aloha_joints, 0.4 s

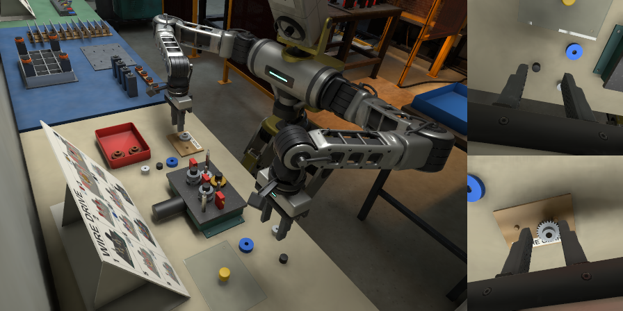R joints 97 57 -97 127 -89 87 -102, 348 -200 895, 1 0 -100, -14 -99 0, 34. L joints 115 59 -107 92 103 -94 23, 461 338 982, 0 0 -100, -14 -99 0, 44. Torso joints 348. Base. Camera 857 584 1517, -56 -55 -62, -75 65 10
[2.006, 1.037, -1.874, 1.602, 1.790, -1.641, 0.394, 0.40, 1.688, 1.000, -1.693, 2.221, -1.549, 1.511, -1.780, 0.31, 0.348, 0.000, 0.000, 0.000]

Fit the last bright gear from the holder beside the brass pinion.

[2.005, 1.038, -1.874, 1.604, 1.788, -1.638, 0.395, 0.40, 1.650, 1.018, -1.756, 2.321, -1.627, 1.456, -1.694, 0.31, 0.348, 0.000, 0.000, 0.000]
